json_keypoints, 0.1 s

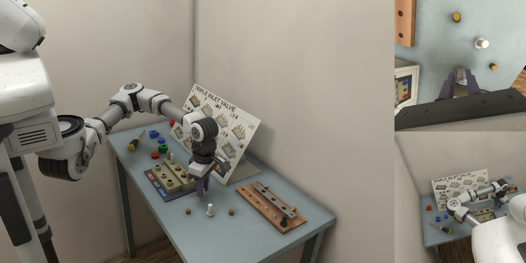R 609 -129 37, -1 0 -100, -86 -50 1, 26. Base. Camera 208 -750 646, 46 75 -47, 86 -51 1
{"arm": {"points": [609.9, -128.8, 156.6, 629.1, -117.6, 36.5, 589.3, -140.7, 36.8]}, "base": [0.0, 0.0, 0.000]}

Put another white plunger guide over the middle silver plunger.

{"arm": {"points": [610.0, -128.8, 156.5, 621.4, -122.1, 36.4, 597.2, -136.2, 36.6]}, "base": [-0.1, 0.2, 0.000]}
